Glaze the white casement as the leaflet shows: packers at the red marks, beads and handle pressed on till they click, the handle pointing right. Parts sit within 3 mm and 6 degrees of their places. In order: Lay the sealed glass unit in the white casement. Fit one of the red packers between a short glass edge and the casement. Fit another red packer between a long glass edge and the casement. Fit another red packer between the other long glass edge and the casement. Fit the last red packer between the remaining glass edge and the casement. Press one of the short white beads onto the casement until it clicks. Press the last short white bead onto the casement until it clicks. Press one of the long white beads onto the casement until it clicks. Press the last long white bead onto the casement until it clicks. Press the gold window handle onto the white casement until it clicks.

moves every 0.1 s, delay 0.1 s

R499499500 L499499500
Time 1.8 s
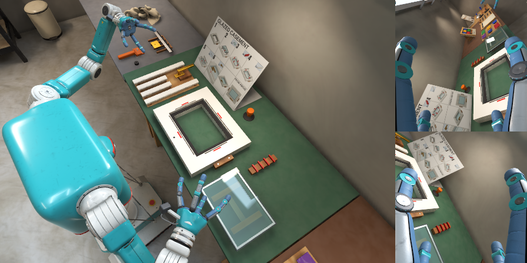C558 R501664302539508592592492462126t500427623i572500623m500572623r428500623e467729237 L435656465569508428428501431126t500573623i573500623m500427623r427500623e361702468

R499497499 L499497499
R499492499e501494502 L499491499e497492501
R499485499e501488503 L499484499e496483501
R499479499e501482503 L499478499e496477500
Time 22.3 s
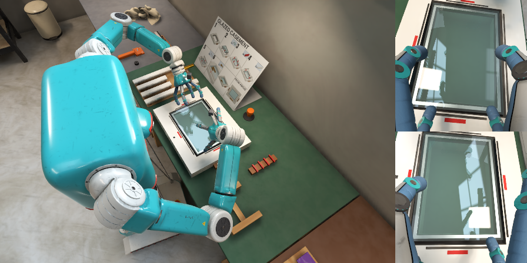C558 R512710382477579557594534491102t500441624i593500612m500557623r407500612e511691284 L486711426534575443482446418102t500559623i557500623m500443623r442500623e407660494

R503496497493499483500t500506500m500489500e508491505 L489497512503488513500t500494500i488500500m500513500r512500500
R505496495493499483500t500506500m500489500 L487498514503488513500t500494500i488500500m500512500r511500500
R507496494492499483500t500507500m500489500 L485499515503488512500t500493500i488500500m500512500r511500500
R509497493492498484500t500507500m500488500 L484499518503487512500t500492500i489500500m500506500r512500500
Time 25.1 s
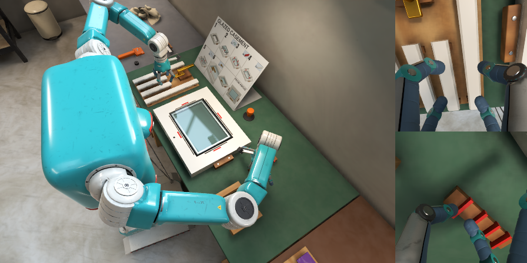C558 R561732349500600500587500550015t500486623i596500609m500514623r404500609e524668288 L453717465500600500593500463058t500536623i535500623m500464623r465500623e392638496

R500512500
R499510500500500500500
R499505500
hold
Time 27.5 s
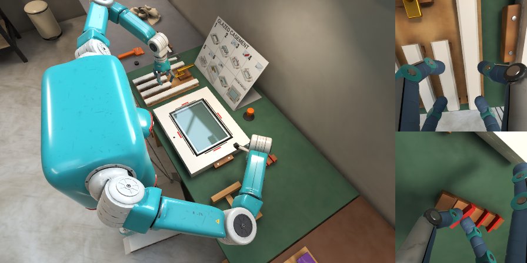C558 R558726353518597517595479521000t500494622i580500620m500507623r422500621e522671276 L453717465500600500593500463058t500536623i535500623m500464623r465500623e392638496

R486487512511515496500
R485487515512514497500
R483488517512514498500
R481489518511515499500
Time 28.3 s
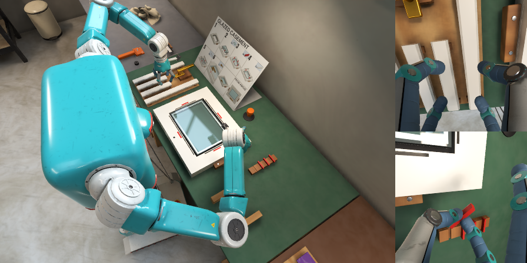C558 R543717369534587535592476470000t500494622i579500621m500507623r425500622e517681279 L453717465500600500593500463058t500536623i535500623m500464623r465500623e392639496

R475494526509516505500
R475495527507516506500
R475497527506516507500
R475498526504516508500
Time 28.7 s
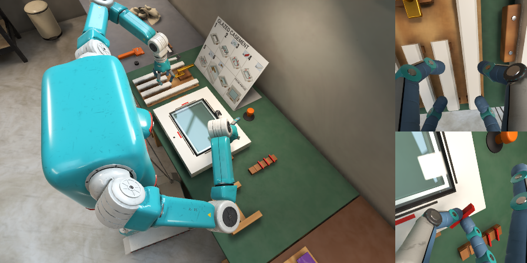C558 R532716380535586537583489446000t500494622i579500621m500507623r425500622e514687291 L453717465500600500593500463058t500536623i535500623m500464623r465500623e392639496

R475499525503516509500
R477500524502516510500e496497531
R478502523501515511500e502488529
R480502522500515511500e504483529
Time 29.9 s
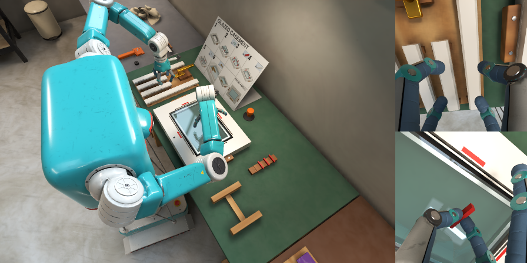C558 R511722403510599509529506404000t500494622i579500621m500507623r425500622e506679327 L453717466500600500593500463058t500536623i535500623m500464623r465500623e392638496

R496507504493513508500
R497505503494510507500
R498503502496507504500
hold
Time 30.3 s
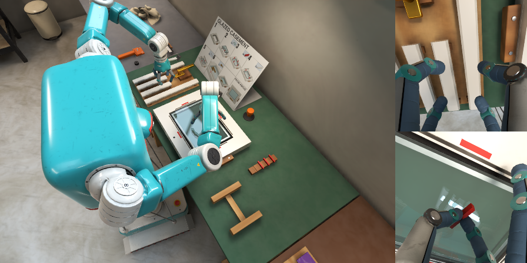C558 R509725404500600499513499401000t500494622i579500621m500507623r425500622e502677333 L453717466500600500593500463058t500536623i535500623m500464623r465500623e392638496

hold
hold
B500500504
B500500515
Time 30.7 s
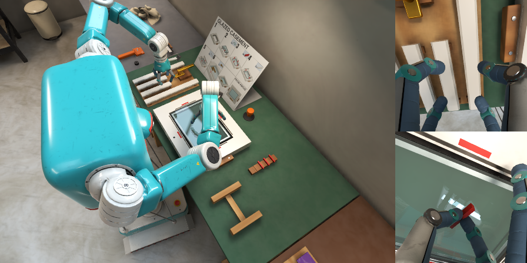C558 R509725405500600499513499401000t500494622i579500621m500507623r425500622e502677333 L453717466500600500593500463058t500536623i535500623m500464623r465500623e392638496

B500500532
B500501548
L497499500 B500502558
R500499501 B500504565
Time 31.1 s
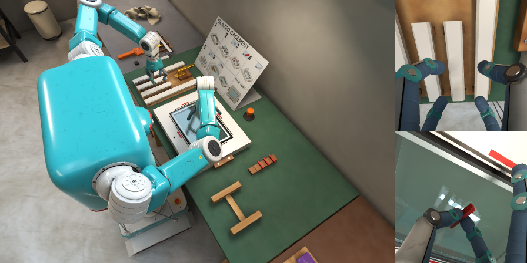C558 R502725414501600499525499403000t500494622i579500621m500507623r425500622e504677342 L438717468500600500597500475058t500536623i535500623m500464623r465500623e374638490

B501505570
B501507567
B500509559
B500511549
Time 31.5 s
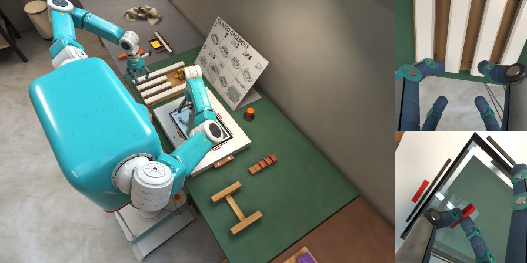C558 R489725428501600499543499410000t500494622i579500621m500507623r425500622e505677358 L416717468500600500600500494058t500536623i535500623m500464623r465500623e349638477

B500513537
B500515521
R501499500500500501500 L501499500
R500499498 L501498499
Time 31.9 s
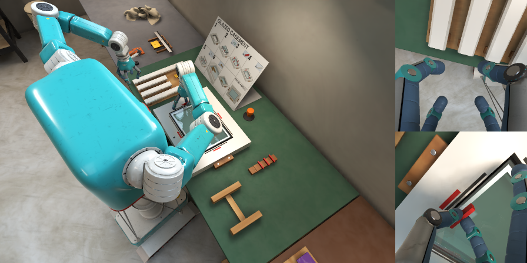C558 R484725432500600499550499413000t500494622i579500621m500507623r425500622e504677363 L408717467500600500600500501058t500536623i535500623m500464623r465500623e340638472

hold
hold
hold
hold
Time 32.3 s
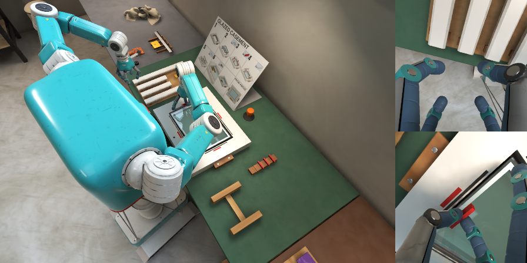C558 R484725432500600499550500413000t500494622i579500621m500507623r425500622e504677363 L408717467500600500600500501058t500536623i535500623m500464623r465500623e340638471

hold
hold
hold
hold
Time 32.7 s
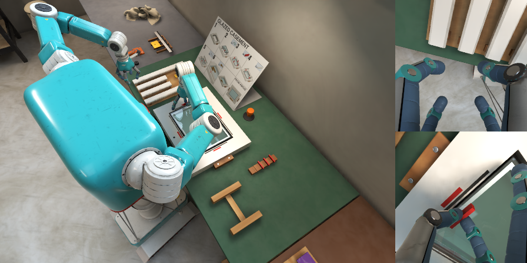C558 R483725432500600500550500413000t500494622i579500621m500507623r425500622e504677363 L408717466500600500600500501058t500536623i535500623m500464623r465500623e340639471

R499500500 B500500500
R498502501499500499500
R496503501498499499500
R499504502497499499500 L501499500
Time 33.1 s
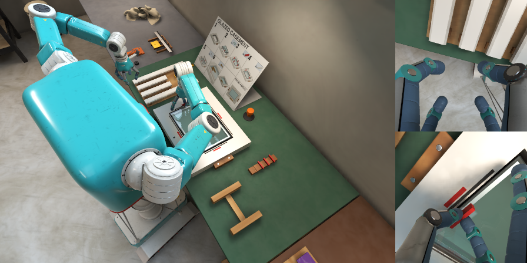C558 R482726432501600498551498414000t500494622i579500621m500507623r425500622e502677364 L406716465500600500600500502058t500536623i535500623m500464623r465500623e339638470

R501505502497500499500
R500503501e499495503
R499502499e503495502 L499498499
R500502499e503497500
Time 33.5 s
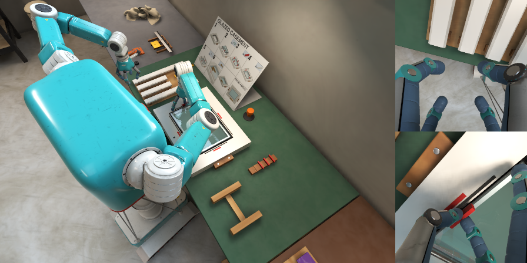C558 R483728433502600495551495414000t500494622i579500621m500507623r425500622e502675366 L408717466500600500600500502058t500536623i535500623m500464623r465500623e340639471

R500503499
R499503500
L498499499
Rt500505497m500492495
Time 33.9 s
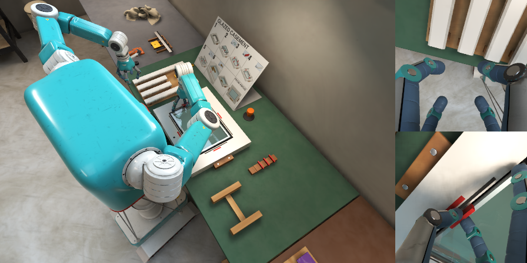C558 R483730433502600495550495414000t500494622i579500621m500507623r425500622e502675366 L408717467500600500600500501058t500536623i535500623m500464623r465500623e340639471

R499499499t500500501m500499500 L498499499
R499499500500499500500t500499500m500502500
Rt500498500m500503500
Rt500496499m500504499
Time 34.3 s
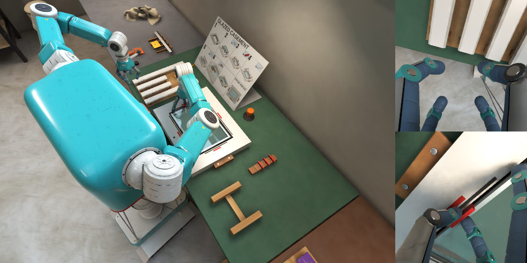C558 R483730433502600495551495414004t500492623i579500621m500509623r425500622e502675366 L408717466500600500600500501058t500536623i535500623m500464623r465500623e340639471

Rt500494500i505500497m500505500r494500497
Rt500493500i510500494r488500494
Rt500494501i513500491r488500493
Rt500495501i512500492r489500493
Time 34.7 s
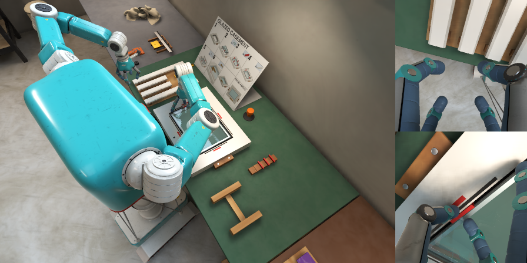C558 R483730433502600495551495414015t500486622i587500616m500514623r414500617e502675366 L408717466500600500600500501058t500536623i535500623m500464623r465500623e340639471

Ri507500495
Ri505500496r494500496
hold
Rt500499501i502500498r497500497
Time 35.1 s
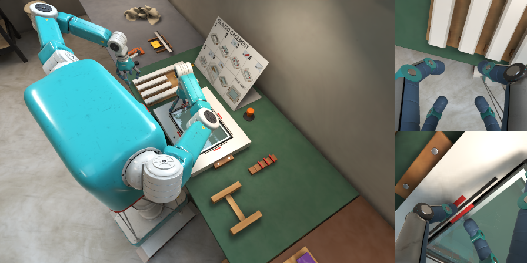C558 R483730433502600495551495414017t500484623i595500610m500514623r409500613e502675366 L408717466500600500600500501058t500536623i535500623m500464623r465500623e340639471

Rr495500495
Rt500500501i501500499r495500496
R500500500i502500498
Ri503500497
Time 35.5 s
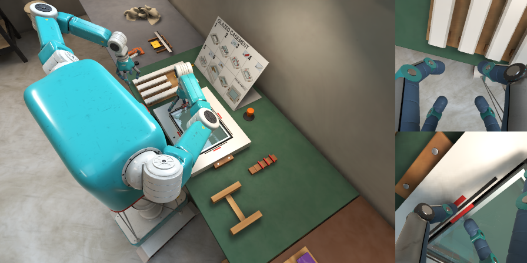C558 R483730433501600496551495414016t500485623i594500610m500514623r404500608e502674366 L408717466500600500600500501058t500536623i535500623m500464623r465500623e340639471

Rt500500501
R500501499
Ri502500498
R500500498500500499500
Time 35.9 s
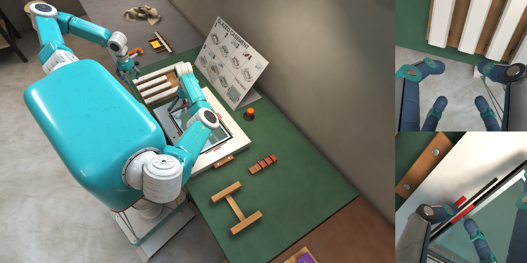C558 R482729433501600496551496414015t500486623i594500610m500514623r404500608e502674366 L408717466500600500600500501058t500536623i535500623m500464623r465500623e340639471

R501494497502498498500
R503487497504495497500
R505483496507491496500t500501499
R507483493510489494500
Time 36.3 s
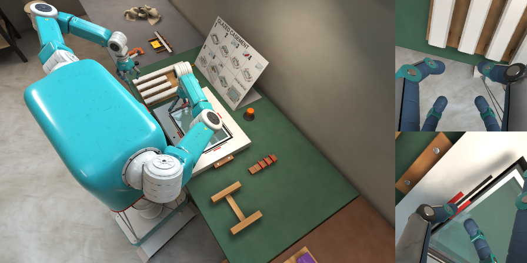C558 R484725432506600502557499418016t500485624i594500611m500514623r404500608e506675363 L408717466500600500600500501058t500536623i535500623m500464623r465500623e340639471

R512485489511487493500
R516487486511487492500
R521488482510487492500
R526489479509487492500e532503470
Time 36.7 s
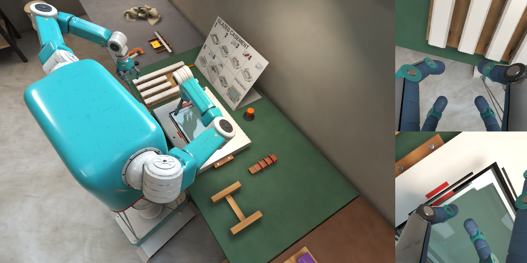C558 R491720427515597520572504431015t500486623i594500611m500514623r404500608e519676354 L408717466500600500600500501058t500536623i535500623m500464623r465500623e340639471

R531490476508486491500e533501466
R535490473507486490500e534497462
R539492469505486490500e534494457
R541493468504486491500
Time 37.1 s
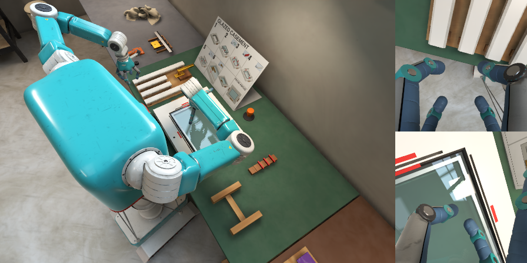C558 R506716416522591535585499448015t500486623i594500611m500514623r404500608e534675337 L408717466500600500600500501058t500536623i535500623m500464623r465500623e340638471

R542495468503487492500
R542496468502488492500
R542497468500488493500
R543498468498488494500
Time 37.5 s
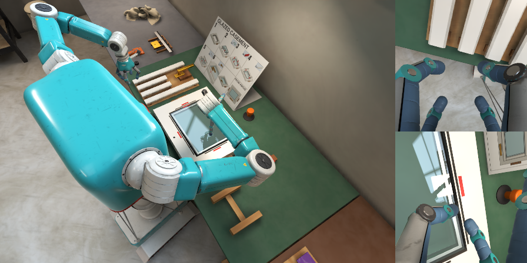C558 R525715402525587542593490465015t500486623i594500611m500514623r404500608e546669316 L408717466500600500600500501058t500536623i535500623m500464623r465500623e340639471

R543500469497489494500
R543501469496489495500
R543502468494489496500
R543502468493488496500
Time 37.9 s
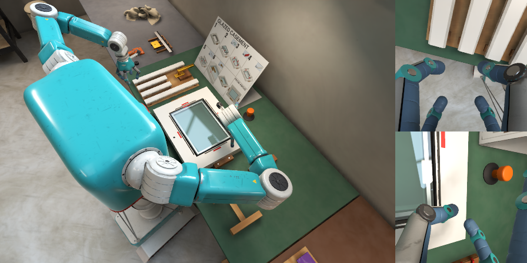C558 R544715388524588541597481482015t500486623i594500611m500514623r404500608e550660297 L408717466500600500600500501058t500536623i535500623m500464623r465500623e340639471

R543504469492487497500
R543506469491487498500
R542507471490487499500
R540508472489486500500
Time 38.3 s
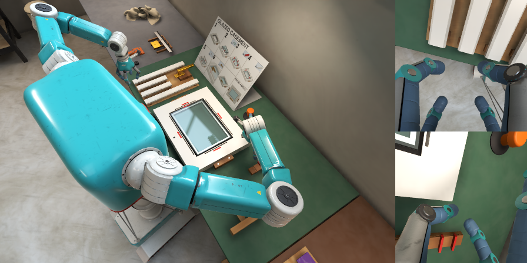C558 R562719375520592533597478504015t500486623i594500611m500514623r404500608e551652287 L408717466500600500600500501058t500536623i535500623m500464623r465500623e340639471

R535510475488486501500
R531511478487486502500
R525512482487486503500
R521513485488486503500
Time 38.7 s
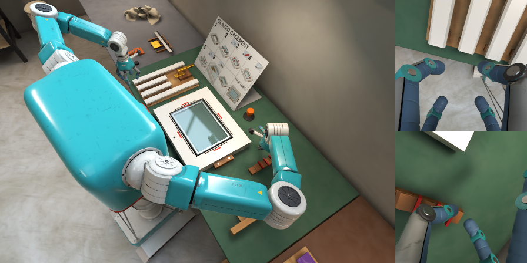C558 R576724365511598519595484527015t500486623i594500611m500514623r404500608e551651288 L408717466500600500600500501058t500536623i535500623m500464623r465500623e340639471

R516514489488487504500
R512514492488487505500
R508512496490489504500
R504509497493492503500
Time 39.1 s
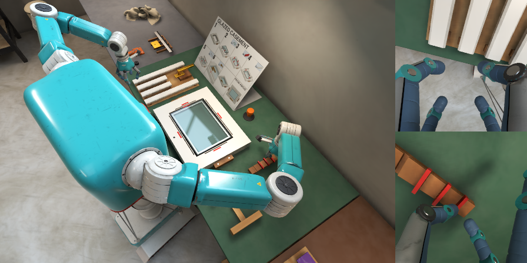C558 R582730361502600504589497546015t500486623i594500611m500514623r404500608e551654297 L408717466500600500600500501058t500536623i535500623m500464623r465500623e340639471

R501504498496496502500
hold
hold
hold
hold
